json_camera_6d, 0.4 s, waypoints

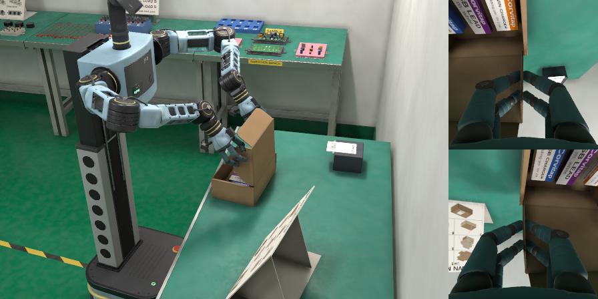R 57 39 1840, 62 74 25, 29 -51 81, 0, tips 18 -5 129, 19 7 130, -19 9 128, -19 -3 129. L 151 -81 2028, 58 80 15, 46 -48 75, 0, tips 18 4 129, 19 -8 129, -19 -8 129, -19 4 127. Base. Camera 1193, -2 -85 -53
{"right": {"position": [0.057, 0.039, 1.840], "rotation": [-0.726, 0.433, 0.533, 0.289, -0.511, 0.809], "gripper": 0.000, "thumb": [0.018, -0.005, 0.129], "index": [0.019, 0.007, 0.130], "middle": [-0.019, 0.009, 0.128], "ring": [-0.019, -0.003, 0.129]}, "left": {"position": [0.151, -0.081, 2.028], "rotation": [-0.674, 0.364, 0.643, 0.459, -0.476, 0.750], "gripper": 0.000, "thumb": [0.018, 0.004, 0.129], "index": [0.019, -0.008, 0.129], "middle": [-0.019, -0.008, 0.129], "ring": [-0.019, 0.004, 0.127]}, "base": [0.000, 0.000, 0.000]}

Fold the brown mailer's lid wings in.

{"right": {"position": [0.030, 0.050, 1.872], "rotation": [-0.405, 0.631, 0.661, 0.432, -0.505, 0.747], "gripper": 0.000, "thumb": [0.018, 0.020, 0.111], "index": [0.019, -0.032, 0.097], "middle": [-0.019, -0.024, 0.104], "ring": [-0.019, 0.032, 0.099]}, "left": {"position": [0.114, -0.061, 2.047], "rotation": [-0.446, 0.682, 0.580, 0.319, -0.485, 0.814], "gripper": 0.000, "thumb": [0.019, -0.019, 0.114], "index": [0.019, 0.028, 0.098], "middle": [-0.019, 0.024, 0.106], "ring": [-0.019, -0.029, 0.099]}, "base": [0.000, 0.000, 0.000]}
